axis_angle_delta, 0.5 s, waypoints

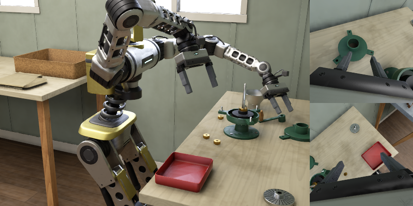R 366 -152 1092, 44 -25 -86, -50 -87 0, 110. L 627 285 897, 52 -48 -70, -68 -73 0, 56. Base. Camera 637 -1287 1425, -34 88 -32, 93 36 0

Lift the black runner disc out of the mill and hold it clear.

right position: 0.0 0.0 0.0
left position: -14.5 -2.7 5.5; rotation: 0.01 0.00 -1.00 34.2
